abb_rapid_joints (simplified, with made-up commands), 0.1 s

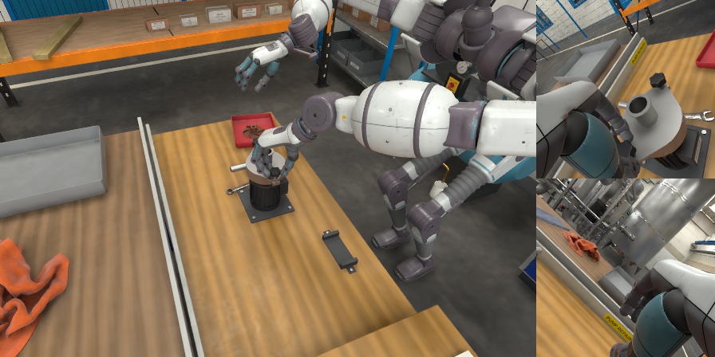R joints 142 75 -111 130 30 -52 66, 729 -300 957, 45 -7 -89, 88 21 42, 43, tips 21 26 153, 30 89 155, 6 90 155. L joints 144 42 -117 104 86 -39 25, 786 71 901, 0 0 -100, -75 66 0, 23, tips 23 -36 153, 30 -79 155, 5 -78 155. Torso joints 319. Base. Camera 1071 723 1528, -27 -68 -68, -93 36 2
T_ROB_R: MoveAbsJ [141.5,74.8,-111.3,130.0,30.2,-51.8,65.7], v10, fine, tool0;
T_ROB_R: g_MoveTo 42.7;
T_ROB_R: Set_thumb [21.0,26.4,153.2];
T_ROB_R: Set_index [30.0,89.2,154.5];
T_ROB_R: Set_middle [6.2,89.6,154.9];
T_ROB_L: MoveAbsJ [144.1,41.5,-116.5,104.2,85.6,-39.3,25.3], v10, fine, tool0;
T_ROB_L: g_MoveTo 22.8;
T_ROB_L: Set_thumb [23.1,-35.6,153.4];
T_ROB_L: Set_index [29.5,-79.2,154.6];
T_ROB_L: Set_middle [4.9,-78.3,154.6];
Set_torso [319.1];
Set_base [0.0,0.0,0.0];

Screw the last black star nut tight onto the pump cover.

T_ROB_R: MoveAbsJ [141.4,74.8,-111.4,130.0,30.1,-51.7,65.8], v10, fine, tool0;
T_ROB_R: Set_thumb [21.0,26.0,153.1];
T_ROB_R: Set_middle [5.7,90.1,154.9];
T_ROB_L: MoveAbsJ [142.3,41.6,-113.9,106.5,74.4,-45.1,43.1], v150, fine, tool0;
T_ROB_L: g_MoveTo 24.7;
T_ROB_L: Set_thumb [23.0,-34.0,153.4];
T_ROB_L: Set_index [29.2,-81.6,154.5];
T_ROB_L: Set_middle [4.9,-80.8,154.6];
Set_base [0.2,0.1,0.0];
